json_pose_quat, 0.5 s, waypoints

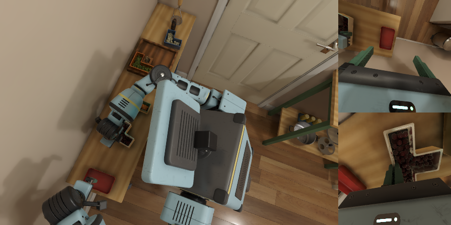R 509 57 57, 0 1 -100, -18 -98 -1, 4. L 469 313 274, 0 0 -100, 0 100 0, 110. Base. Camera 296 182 1063, 1 -34 -94, -93 -34 12
{"right": {"position": [0.509, 0.057, 0.057], "rotation": [0.005, -0.996, 0.092, -0.001], "gripper": 0.004}, "left": {"position": [0.469, 0.313, 0.274], "rotation": [0.000, 0.000, -1.000, 0.000], "gripper": 0.110}, "base": [0.000, 0.000, 0.000]}

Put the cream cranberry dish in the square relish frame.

{"right": {"position": [0.465, -0.035, 0.111], "rotation": [0.003, -0.998, -0.058, 0.000], "gripper": 0.000}}
